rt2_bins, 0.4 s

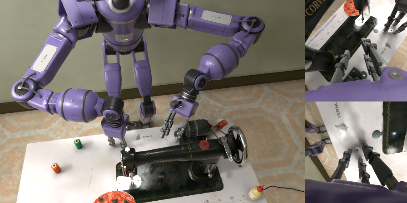R 525 -72 783, 0 0 -100, 91 -40 0, 28. L 574 141 867, 49 -43 -76, -67 -74 -1, 42. Camera 1073 -16 1742, -61 10 -78, 15 99 0

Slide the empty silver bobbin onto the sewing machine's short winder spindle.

0 127 126 134 130 127 128 183 128 128 128 128 128 128 171
